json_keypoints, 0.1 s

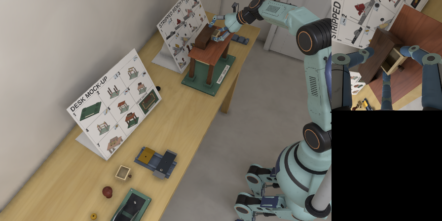R 555 -337 240, 69 1 -72, -72 1 -69, 58, tips 0 -36 147, 33 18 147, -33 18 147. Base. Camera 227 810 1167, 27 -53 -80, -88 -47 1
{"arm": {"points": [472.7, -337.9, 327.1, 583.7, -337.1, 267.0, 527.2, -336.6, 213.3], "thumb": [0.0, -35.6, 146.6], "index": [32.8, 18.2, 146.7], "middle": [-32.9, 18.4, 146.7]}, "base": [0.0, 0.0, 0.000]}

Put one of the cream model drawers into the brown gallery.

{"arm": {"points": [478.6, -338.1, 328.1, 583.9, -337.3, 262.7, 538.7, -336.9, 219.7], "thumb": [0.0, -48.6, 146.6], "index": [14.8, 21.2, 140.7], "middle": [-15.9, 19.4, 141.7]}}
